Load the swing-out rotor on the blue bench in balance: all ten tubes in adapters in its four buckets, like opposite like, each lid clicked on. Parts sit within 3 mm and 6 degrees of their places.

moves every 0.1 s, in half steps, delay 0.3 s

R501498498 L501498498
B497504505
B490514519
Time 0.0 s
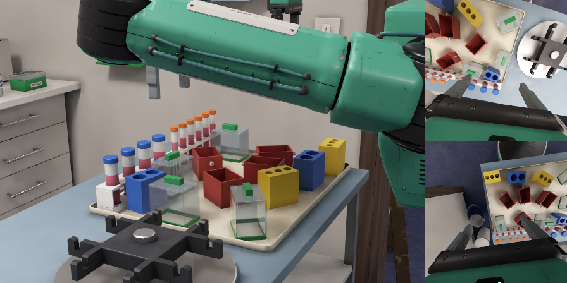C516 R542544612500600500459500409110e635481621 L477556536500600500458500409110e470512444

B480527537
B472537551
B467542558
B468542557
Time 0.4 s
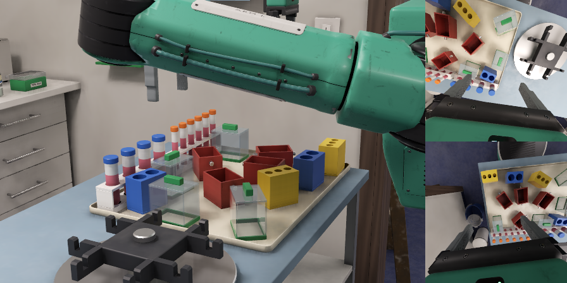C516 R534545600500600499466499406110e628481615 L475557519500600499465499406110e473512429

B473535549
B481524534
B491511516
hold
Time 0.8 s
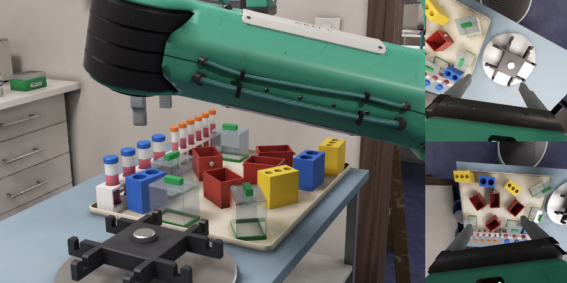C516 R523543567500600501479501402110e611481597 L475556479500600501478501402110e487512389

hold
hold
hold
hold
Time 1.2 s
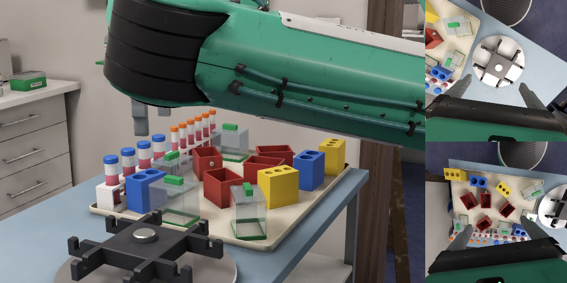C516 R520545564500600499482500402110e608481593 L475557475501600500481500402110e491512383

hold
hold
hold
R501498498
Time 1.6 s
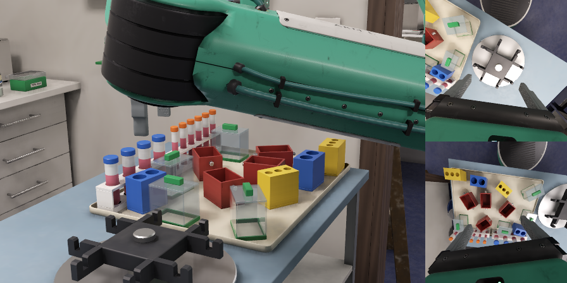C516 R521544563500600500482500402110e609481593 L476556473500600500481500402110e491512382

hold
R503496497
R505498503500502500500
R509498510500506500500
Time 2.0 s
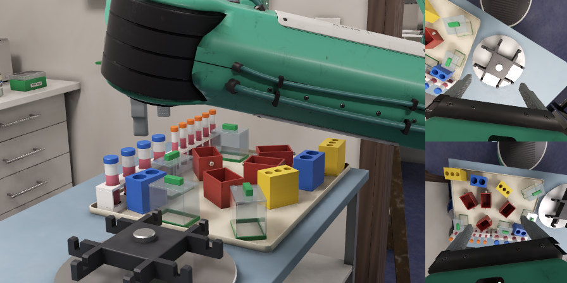C516 R520544563500600500482500402110e609481593 L476556474500600500481500402110e490512382

R512498518500510502500
R516498525500514502500
R522500530499516502500
R525500535499520502500e531520511
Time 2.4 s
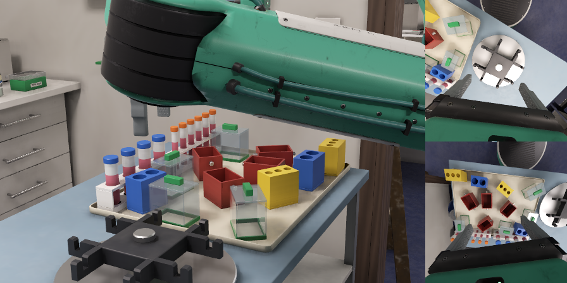C516 R522544566499600500477499403110e611483594 L475556474500600500481500402110e490512382

R528504541499524502500e536524512
R531508544499526502500e536532514
R535514543496528501500e539542517
R535518543494530501500
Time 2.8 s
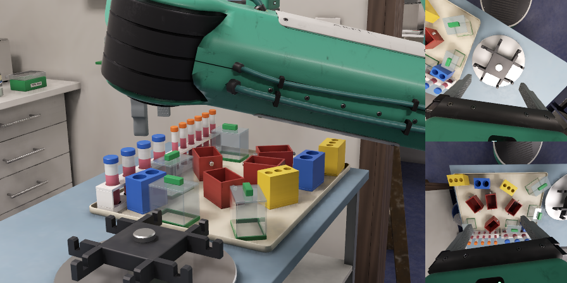C516 R526545573497600499464498407110e618488597 L476556474500600500481500402110e490512382

R534524539494530501500
R531530534492530500500
R527536528492530500500e525568519
R522542522491530498500e517572519
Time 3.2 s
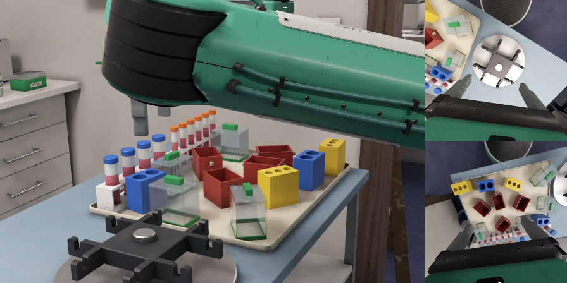C516 R533549583495600495446493416110e627499601 L476556474500600500481500402110e490512382

R515546513491526496500e507578519
R509548504491524496500e496582517
R501548494491522496500e485582516
R492548483493520496500e475586516
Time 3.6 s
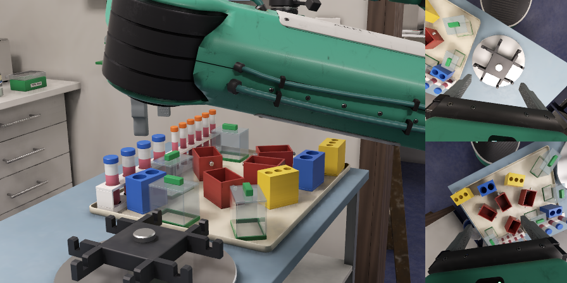C516 R537559588495599488428488432110e632514605 L476556474500600500481500402110e490512382

R484546475495518495500e460584514
R474540467495514495500e450586514
R468536462496512493500e441578510
R463528457499510494500e433564506
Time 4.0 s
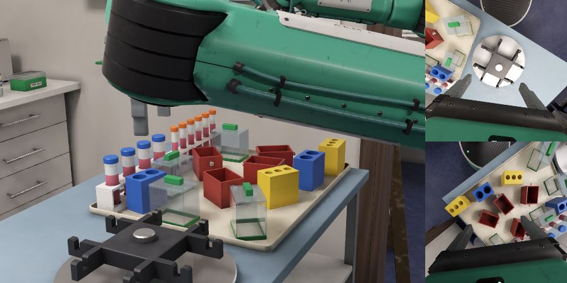C516 R535568586495599484419486442110e628530608 L476556474500600500481500402110e490512382

R458520453501508496500e431552502
R457514451503506495500e426544499
R457508451505504497500e423532496
R460504452508502498500e429524495
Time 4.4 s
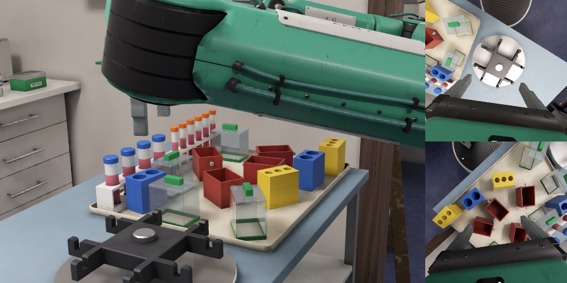C516 R527575578498598482415489449110e616543609 L476556474500600500481500402110e490512382

R462500454510502498500e428514493
R464494455510502498500e428506491
R465490459510502500500e436500491
R470488462511502502500e442496489
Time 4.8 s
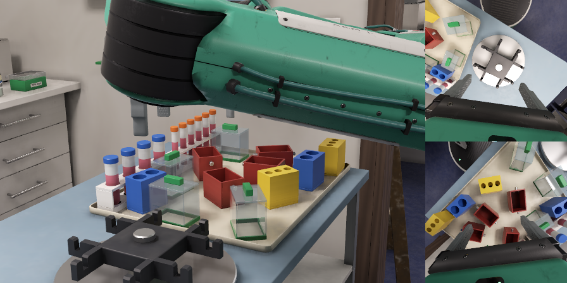C516 R518576568500599487413494451110e601548608 L476556474500600500481500402110e491512382

R476488467511502502500e446494488
R479490472510500500500e457494492
R482490476508500500500e461494491
R487490480506500501500e467494491
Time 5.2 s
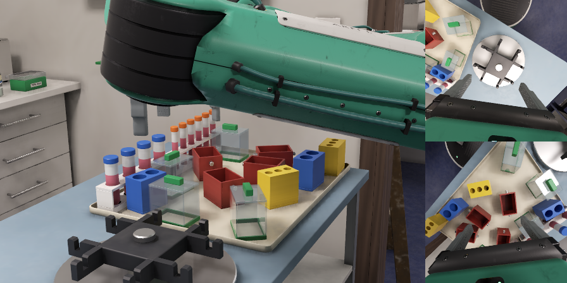C516 R511574561500600495412498452110e589547606 L476556474500600500481500402110e490512382

R493492487504502501500e480496494
R496494493
R501496494
hold
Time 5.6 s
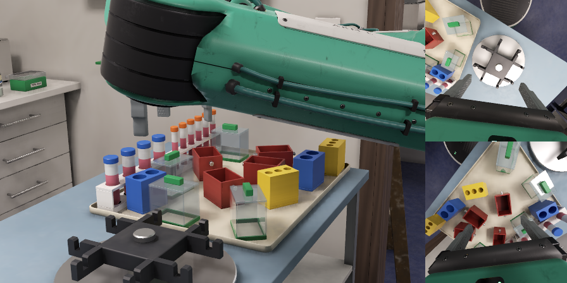C516 R508573557501600499412500452110e583546604 L476556474500600500481500402110e491512382

hold
hold
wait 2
R503496495
hold
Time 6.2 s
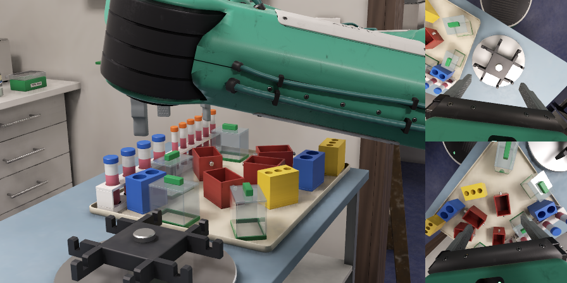C516 R508573557500600499412500452110e582546604 L476556474500600500481500402110e490512382

hold
R503496497
hold
R501498498502500501460
R501518498502500501460 L509498479
R501548498500498500460 L517498453
R501576498500498500460 L526498428
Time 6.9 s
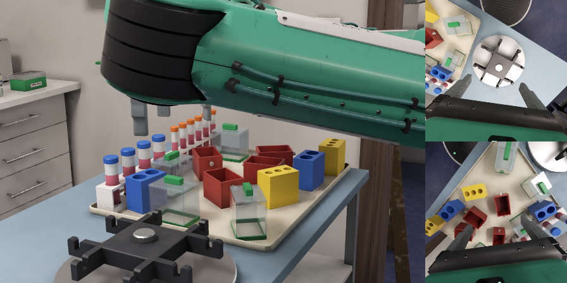C516 R508572556500600499412500452110e582545604 L476556474500600500481500402110e490512382

R501592498502500500460 L530498419
R501586498502500501472 L533500414
R502568500 L533500414
R502540500 L531498414
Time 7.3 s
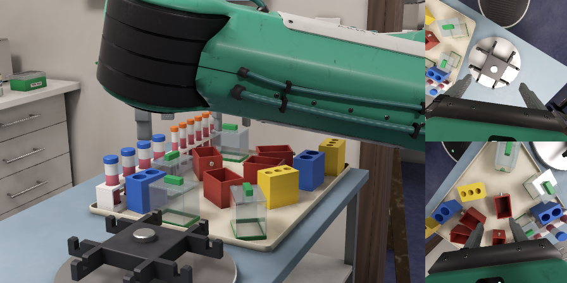C516 R508584556500600500412500452037e585550604 L479556464500600500481500402110e492512370

R502516500 L531498414
R501504498 L533498414
L533500414e533508422
L531500414e539504421
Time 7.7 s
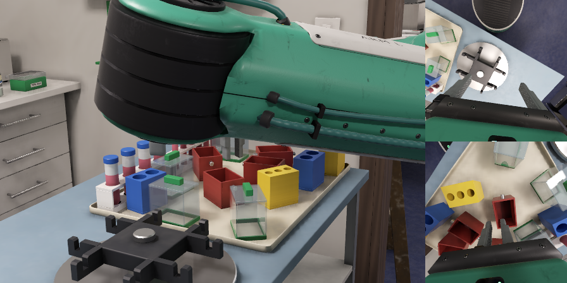C516 R508597557500600501412500452020e587553604 L485556446500600500481500402110e496514352

L531498414
L533498414
L533500414
L531500414
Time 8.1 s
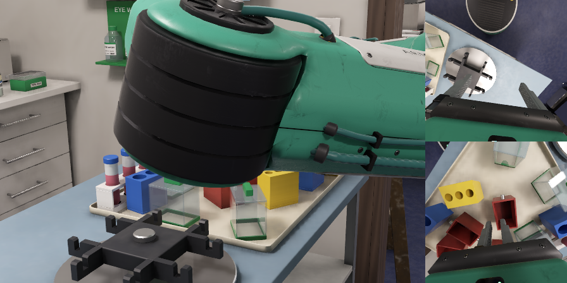C516 R508597556500600501412500452020e587553604 L492556429500600500481500402110e504515335

L531498416
L531498416
L533498416e567514435
L533500416e574514433
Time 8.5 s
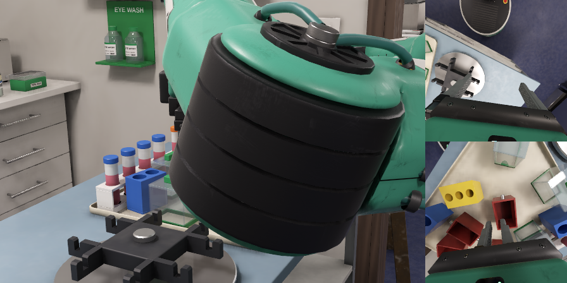C516 R508597556500600501412500452020e587553604 L498556411500600500481500402110e515519319

L531500416
L529498423
L524498437
L517500459
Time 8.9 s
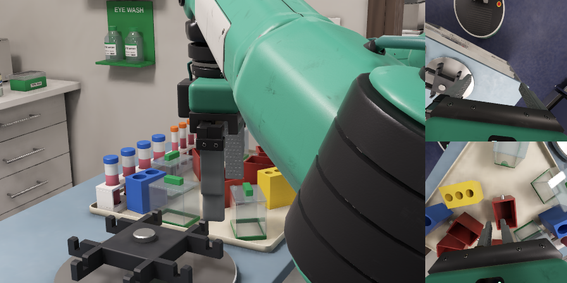C516 R508597556500600501412500452020e587553604 L504556394500600500481500402110e531523305

hold
hold
hold
L502498500
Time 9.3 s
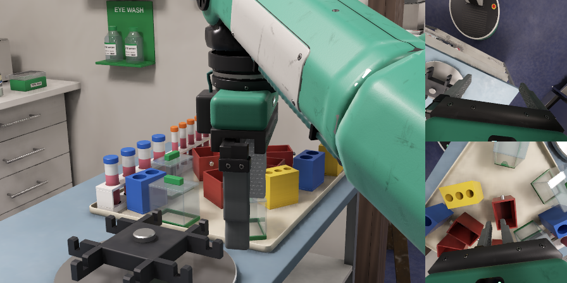C516 R508597556500600501412500452020e587553604 L509556382500600500481500402110e540526299

hold
hold
R502498501 L503496497
hold
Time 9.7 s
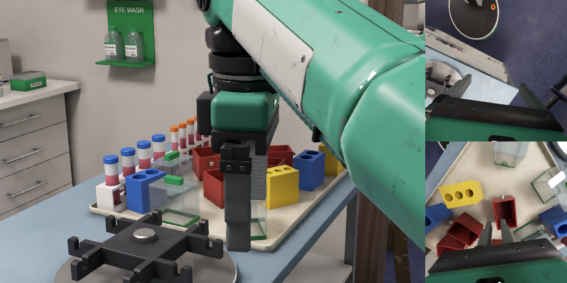C516 R508597556500600501412500452020e586553604 L508556382500600500481500402110e540526299

hold
R504502499
R506518499
R508536498500502500500
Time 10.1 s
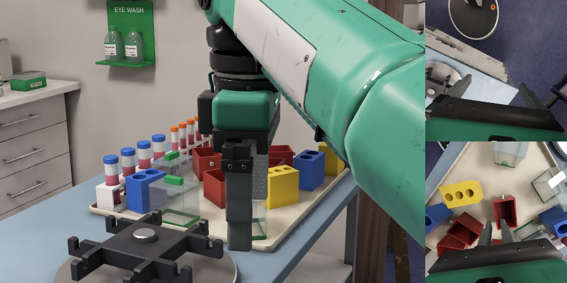C516 R508597556500600501412500452020e587553604 L509556382500600500481500402110e541526299

R506540499e502504500
R504534499
R502526500500500500500
R502526500
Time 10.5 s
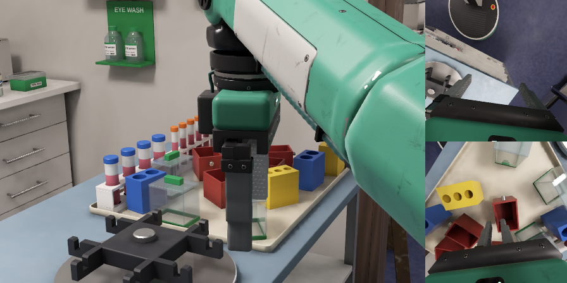C516 R509602556500600501412500452020e588554605 L509556382500600500481500402110e541526299

R502516500
hold
L504498499
R502498500500500500480
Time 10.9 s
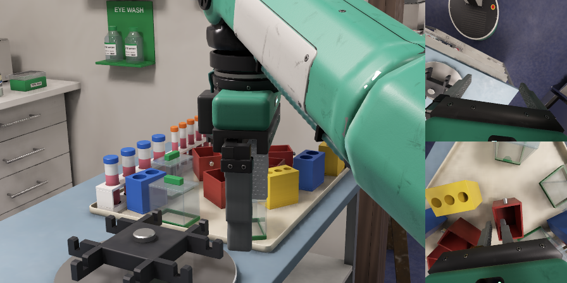C516 R509608556500600501412500452020e588555604 L509556382500600500481500402110e541526299

hold
hold
R502498501
hold
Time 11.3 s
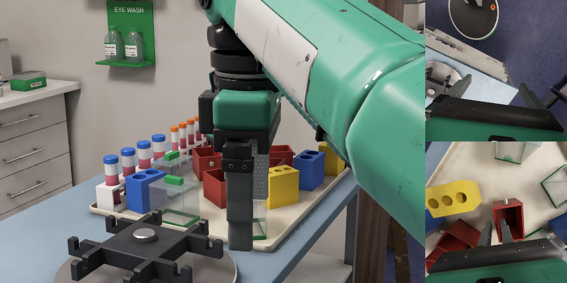C516 R509609556500600501412500452005e588555604 L509556382500600500481500402110e541526298

hold
hold
hold
hold
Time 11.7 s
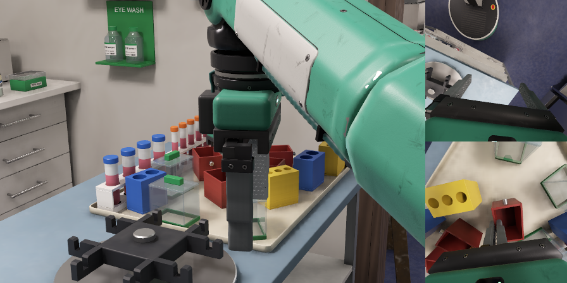C516 R509608556500600500412500452003e588555604 L509556382500600500481500402110e541526298

hold
R500500500
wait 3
R502470500
R502436500
R499406496 L502498500
R498394490500498500500
R491396469498492500500
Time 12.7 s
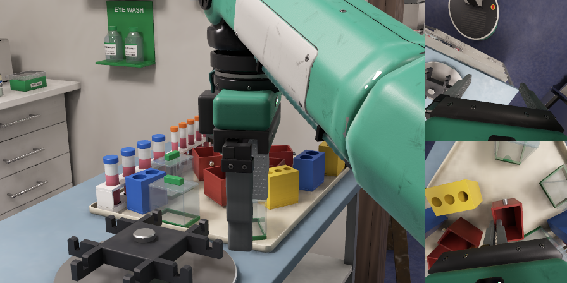C516 R509603556500600501412501452003e587554605 L509556382500600500481500402110e541526299

R482408449498486500500
R472432425500478500500e420478476
R466454409500474500500e412464470
R463474400500472502500e413462465
